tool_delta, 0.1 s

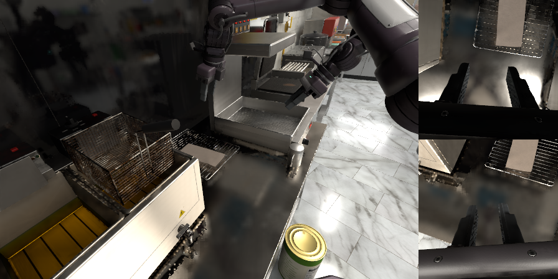R 265 312 667, -66 75 11, 20 3 98, 26. L -25 269 706, -20 95 22, 54 -8 84, 46. Camera 720, -4 55 83, 100 7 0

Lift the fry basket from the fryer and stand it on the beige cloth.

R500500500 L481466464500498502513
